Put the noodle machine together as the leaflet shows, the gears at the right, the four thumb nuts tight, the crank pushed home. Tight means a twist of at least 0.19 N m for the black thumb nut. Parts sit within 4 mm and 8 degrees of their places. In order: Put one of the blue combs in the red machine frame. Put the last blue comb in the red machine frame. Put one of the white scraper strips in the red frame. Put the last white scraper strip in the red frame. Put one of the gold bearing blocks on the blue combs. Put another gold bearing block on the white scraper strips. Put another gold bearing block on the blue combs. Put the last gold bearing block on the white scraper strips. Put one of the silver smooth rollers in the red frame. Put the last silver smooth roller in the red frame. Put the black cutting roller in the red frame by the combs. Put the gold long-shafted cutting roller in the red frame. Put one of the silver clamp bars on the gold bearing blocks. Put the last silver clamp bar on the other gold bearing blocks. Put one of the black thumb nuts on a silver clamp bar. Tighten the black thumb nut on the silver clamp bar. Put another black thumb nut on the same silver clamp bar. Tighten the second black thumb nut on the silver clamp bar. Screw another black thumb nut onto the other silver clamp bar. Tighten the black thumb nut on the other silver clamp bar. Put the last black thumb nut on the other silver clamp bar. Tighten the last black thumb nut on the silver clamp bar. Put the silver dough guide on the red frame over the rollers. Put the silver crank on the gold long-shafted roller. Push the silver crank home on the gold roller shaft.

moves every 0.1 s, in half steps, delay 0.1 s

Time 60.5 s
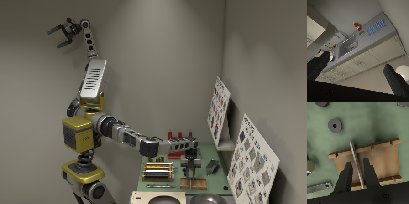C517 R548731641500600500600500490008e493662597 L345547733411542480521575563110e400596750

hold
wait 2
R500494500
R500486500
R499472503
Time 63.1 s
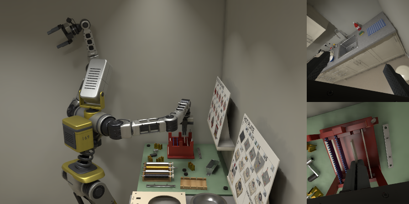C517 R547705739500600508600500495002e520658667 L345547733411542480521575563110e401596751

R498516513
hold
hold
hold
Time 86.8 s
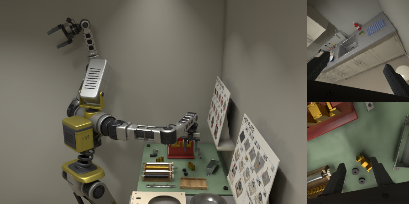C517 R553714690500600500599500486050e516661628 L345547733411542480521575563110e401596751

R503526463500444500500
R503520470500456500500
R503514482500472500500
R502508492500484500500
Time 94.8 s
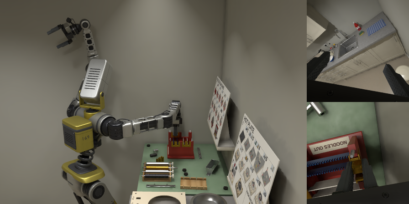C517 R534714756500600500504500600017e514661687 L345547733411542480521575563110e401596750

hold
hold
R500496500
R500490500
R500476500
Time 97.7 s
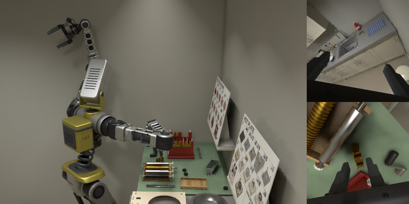C517 R505723699516597519424500565034e511664618 L345547733411542480521575563110e401596751

R507544508
R507540508
R506528506
R502518503
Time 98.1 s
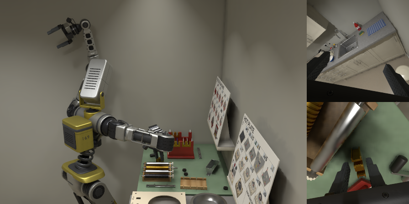C517 R506732701516597519424500565034e512667621 L345547733411542480521575563110e401596751

R501508502
hold
hold
R500500500500500500466
hold
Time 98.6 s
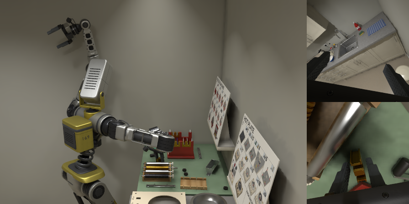C517 R507734701516597519424500565034e513667621 L345547733411542480521575563110e401596751

hold
hold
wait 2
R500494500
R499484503
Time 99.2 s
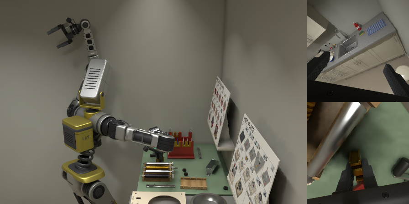C517 R507734701516597519424500565017e513667621 L345547733411542480521575563110e401596751

R501466513
R501448525e512480521
R504428542
R506418557
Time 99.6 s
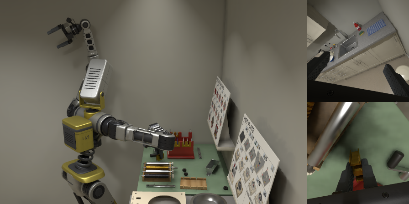C517 R507727704516597519424500565017e514665624 L345547733411542480521575563110e401596751

R513418567500504500500
R521424574500506500500
R538438575500512500500
R556454576502522499500
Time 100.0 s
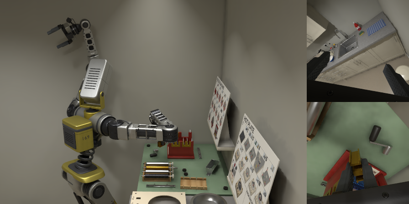C517 R510710718517597518426500567017e519660638 L345547733411542480521575563110e401596751

R572468576502534499500e506480576
R583478576502542499500e502484581
R588484575502552499500e497488584
R588486573502560499500e490488592
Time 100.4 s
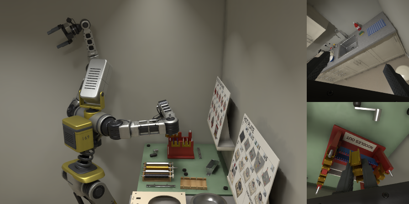C517 R525702735520597514444500583017e521656656 L345547733411542480521575563110e401596751

R586488569501560497500
R579492565501558497500
R564500552501548497500
R550508535501536497500
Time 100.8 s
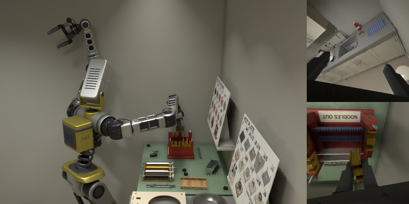C517 R544699750524597504485500599017e517654678 L345547733411542480521575563110e401596751

R530512519501522497500
R514512508
R505506501499502498500
hold
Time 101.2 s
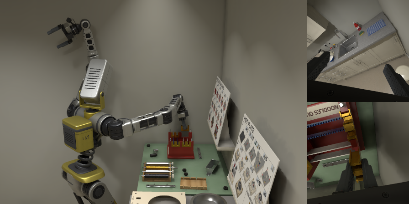C517 R550701756525597499503500600017e513654688 L345547733411542480521575563110e401596751

hold
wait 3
R500500500
R500502500
R499506498
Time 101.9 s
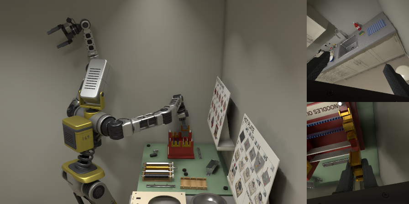C517 R551702756525597499504500600017e513655688 L345547733411542480521575563110e401596751

R499508498
R500510500
R498510501
R498510501
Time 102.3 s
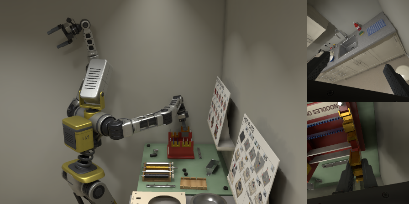C517 R551704755525597499504500600017e513655688 L345547733411542480521575563110e401596751

R500510500
R500510500
R500500500
hold
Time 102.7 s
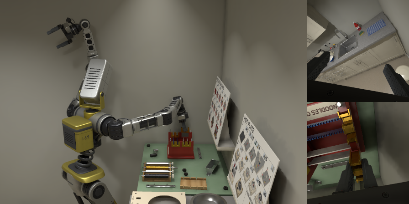C517 R551705756525597499504500600017e514656688 L345547733411542480521575563110e401596751

hold
hold
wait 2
R501502497
R502506496
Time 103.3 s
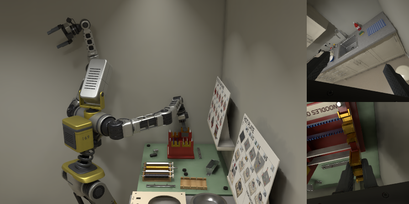C517 R551705756525597499504500600017e513656688 L345547733411542480521575563110e401596751

R500506496500502500500
R498506497
R497506499
hold
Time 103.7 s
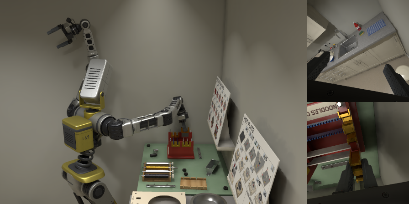C517 R551705756525597500504499600017e514656687 L345547733411542480521575563110e401596751

R498506501
R501506502
R503506501
R504502500
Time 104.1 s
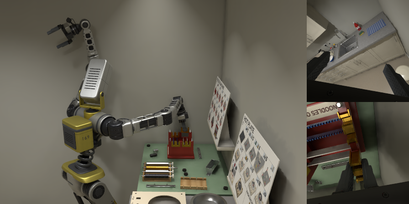C517 R550705756525597499504500600017e513656688 L345547733411542480521575563110e401596751

hold
R501496495
R501498497
R499498498
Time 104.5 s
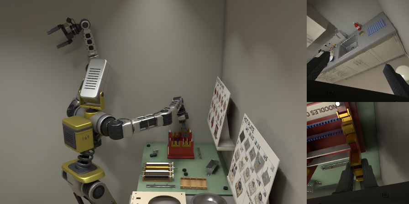C517 R551706756525597499504500600017e514657688 L345547733411542480521575563110e401596751

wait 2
R499500498
R499502498
R499504498
R499508498
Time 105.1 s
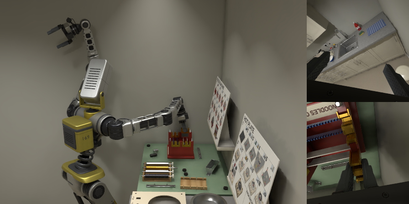C517 R551706756525597499504500600017e514657688 L345547733411542480521575563110e401596751

R499510498
R500510500
R502510499
R499510498
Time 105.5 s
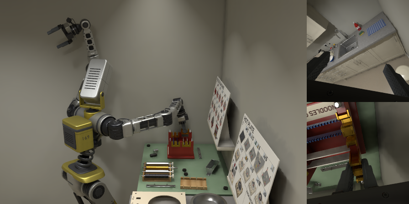C517 R551708756525597499504500600017e514658688 L345547733411542480521575563110e401596751

R499510498
R499508498
R499508498
R501510497
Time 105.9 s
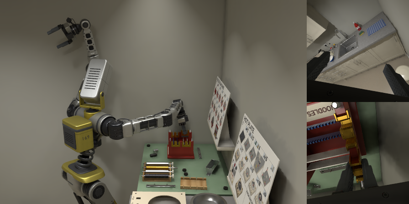C517 R551710756525597499504500600017e514659687 L345547733411542480521575563110e401596751

R502510499
R502508499
R499508498
R499506498
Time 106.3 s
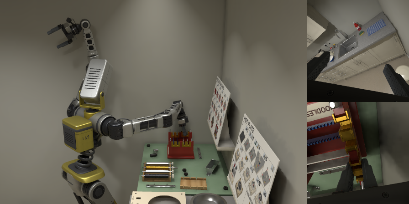C517 R551712756525597499504500600017e514660688 L345547733411542480521575563110e401596751

hold
hold
hold
R501502497500500500514
R501502497500500500512
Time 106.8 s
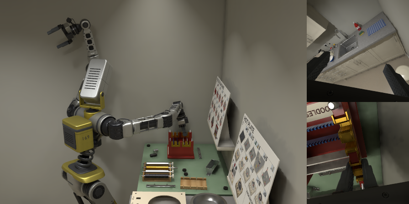C517 R551713756525597499504500600017e514660687 L345547733411542480521575563110e401596751

R500500500
hold
R498496501
R497490499
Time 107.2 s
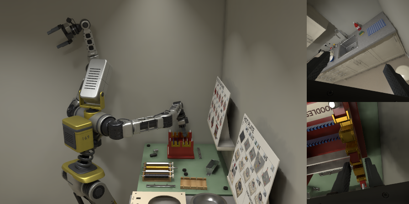C517 R551714755525597499504500600029e514660687 L345547733411542480521575563110e401596751

R495478499
R490464499501500502500
R483454487500500504503
R476452468500500507500
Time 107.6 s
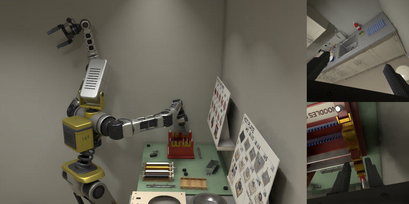C517 R549709755525597499504500600029e514658687 L345547733411542480521575563110e401596751

R467462445501500509505
R459476420500500512500
R454486404499500514503
R451492396499500517500
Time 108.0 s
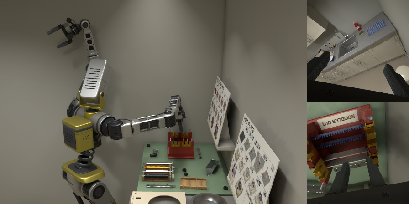C517 R542701744518598500504499600034e519655673 L345547733411542480521575563110e401596751

R449496393499500517503
R448496391499500517500
R448498391500500516503
R449500393500500516500
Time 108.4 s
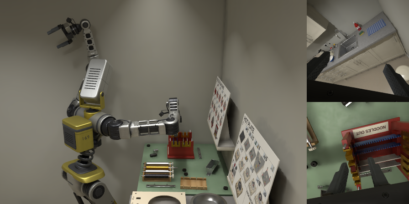C517 R531699720507600500504500600040e521656649 L345547733411542480521575563110e401596751

R448506396499500517503
R448516398499500517500
R449530400499500517503
R450542402499502517500
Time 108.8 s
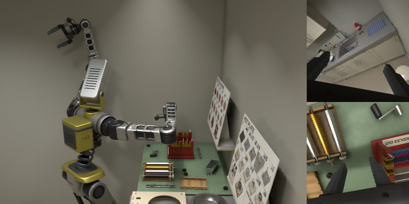C517 R520700697496600501504499600046e515659626 L345547733411542480521575563110e401596751

R449550405499500517500
R449552405500500516500
R452548412500500516505
R458542423499500514500
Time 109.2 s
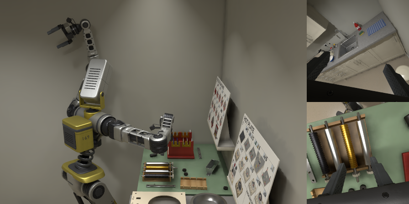C517 R508711676484599501504500600049e501662605 L345547733411542480521575563110e401596751

R468534440499500510500e445500452
R481522460500500507500e462504469
R489510478
R496504493
